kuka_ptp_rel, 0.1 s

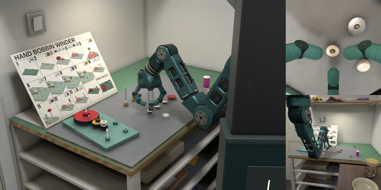R joints -48 21 119 12 -101 167, 345 325 36, 0 0 -100, -39 -92 0, 34, tips 0 -26 136, 22 12 136, -22 13 136. Torso joints 613. Base. Camera -954 266 664, 91 6 -40, 6 -100 -2

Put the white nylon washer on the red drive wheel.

PTP_REL {A1 -0.11, A2 -0.63, A3 -0.62, A4 -0.13, A5 1.22, A6 -0.21}
GRIP(32.1)
